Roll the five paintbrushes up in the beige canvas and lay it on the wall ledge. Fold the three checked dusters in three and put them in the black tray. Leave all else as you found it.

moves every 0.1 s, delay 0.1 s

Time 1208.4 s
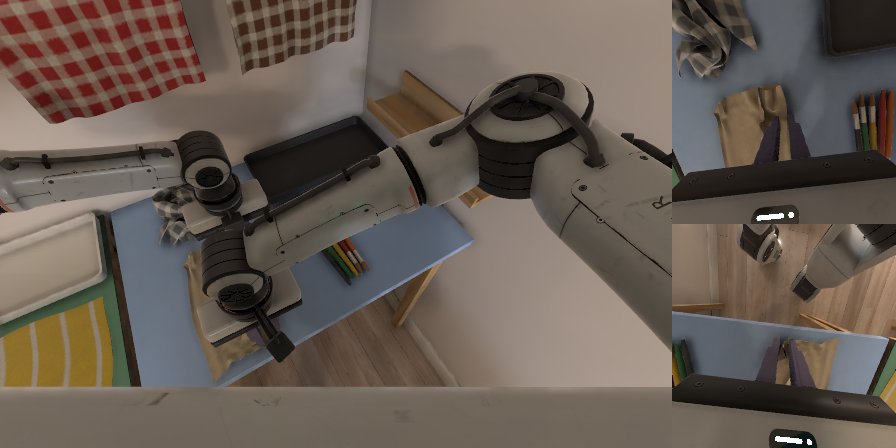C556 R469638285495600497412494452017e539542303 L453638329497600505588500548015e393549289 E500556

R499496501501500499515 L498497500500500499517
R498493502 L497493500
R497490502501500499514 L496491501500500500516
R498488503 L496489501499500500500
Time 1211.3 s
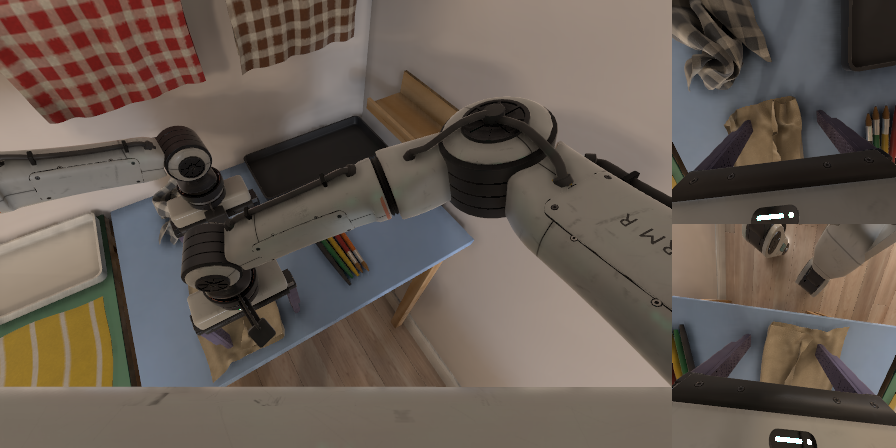C556 R466641291500600500412500452120e534546301 L446641333500600500588500548120e390550287 E500556

R512500507 L511500505
R513500508 L511500506
R513500508 L510500506
R513500507 L511500506
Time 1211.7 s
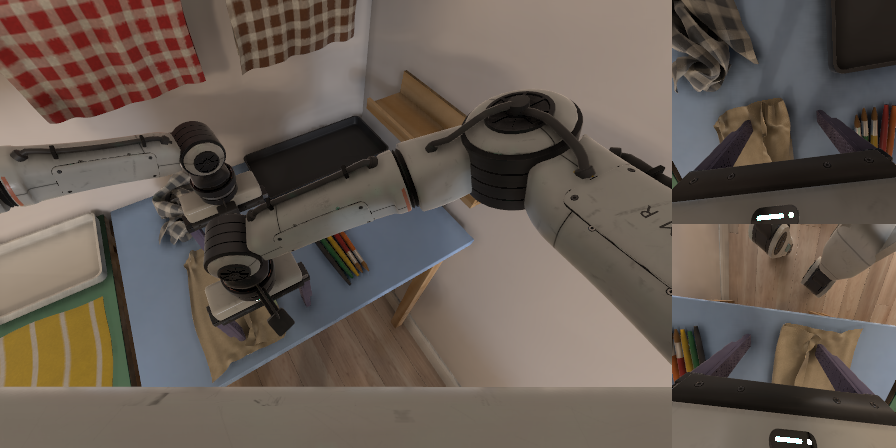C556 R471641295500600500412500452120e540546303 L450641335500600500588500548120e394550290 E500556

R512500508500500500497 L511500506
R513500508500500500497 L511500507
R513500507 L511500507
R513500508 L511500506
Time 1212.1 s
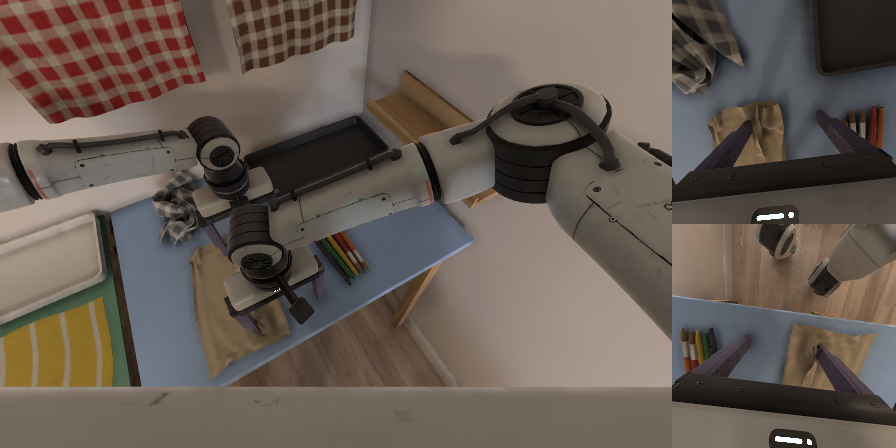C556 R477641298500600500412500452118e545545304 L455641338500600500588500548120e398551293 E500556

R512500508 L511500506
R512500507 L510500506
R512501506500500500488 L510500505500500500486
R510501505e507497501 L508500505
